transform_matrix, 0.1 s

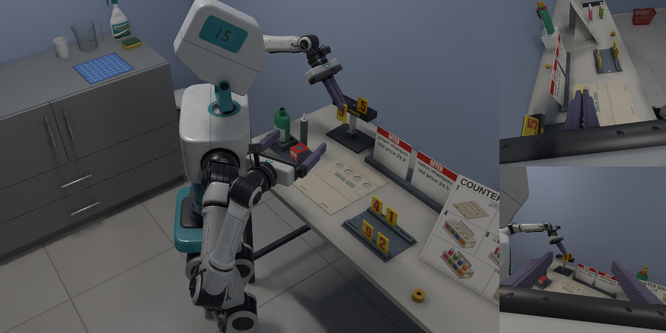R 270 -250 481, 59 81 -7, 81 -58 4, 128. L 490 229 274, 41 -60 -68, -82 -57 0, 3. Base. Camera 115 -1384 1323, 1 78 -63, 100 -5 -4
right matrix: 0.009 0.810 0.586 0.270 0.079 -0.585 0.807 -0.250 0.997 0.039 -0.070 0.481; gripper: 0.128
left matrix: 0.390 -0.823 0.413 0.490 -0.562 -0.568 -0.601 0.229 0.730 0.002 -0.684 0.274; gripper: 0.003
base: 0.000 0.000 0.000

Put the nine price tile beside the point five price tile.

right matrix: 0.009 0.810 0.587 0.270 0.080 -0.585 0.807 -0.250 0.997 0.040 -0.070 0.480
left matrix: 0.398 -0.815 0.421 0.500 -0.555 -0.580 -0.597 0.278 0.730 0.004 -0.683 0.285; gripper: 0.000
